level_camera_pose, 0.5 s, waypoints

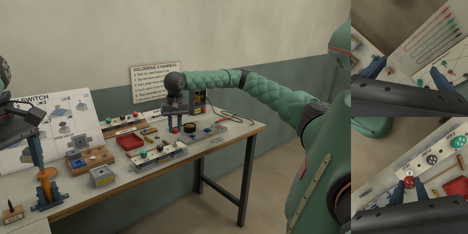R -6 410 897, 0 100 0, -97 0 -25, 27. L -329 273 373, 0 100 0, -31 0 -95, 110. Base. Camera 535, 0 37 93, 100 1 0
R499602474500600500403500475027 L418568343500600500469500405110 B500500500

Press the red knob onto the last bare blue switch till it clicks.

R498614475500600500404500474000
